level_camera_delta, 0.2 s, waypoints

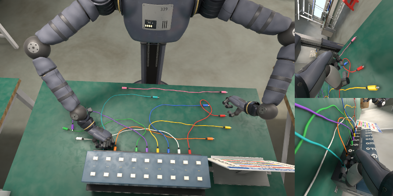R -193 924 223, -2 73 -68, 100 0 -3, 1, tips 19 36 106, 19 59 108, 7 45 62, -10 43 55, -22 42 50. L 423 878 420, -41 91 -7, 17 0 -99, 10, tips 18 -29 106, 18 -65 108, 6 -43 74, -10 -41 65, -22 -39 59. Base. Camera 1760, 2 87 49, 100 -2 0

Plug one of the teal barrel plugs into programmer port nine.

R499500498500501500499t501521486i504479485m500500500r500500499l501500500 L500501499500500500499t500500500i501500500m500500500r500500499l501500500 B500500500
